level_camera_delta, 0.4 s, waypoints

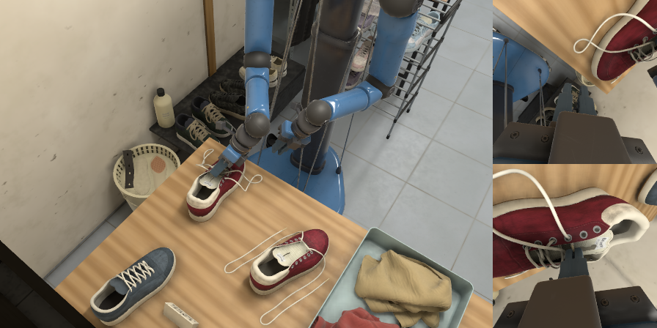R -79 1133 794, -58 79 -21, -31 -45 -84, 2. L 125 1118 877, -46 88 8, -88 -47 2, 13. Base. Camera 2039, 1 81 59, 100 -2 0

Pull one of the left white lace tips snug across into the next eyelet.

R466483513501496501498 L500500500 B500500500
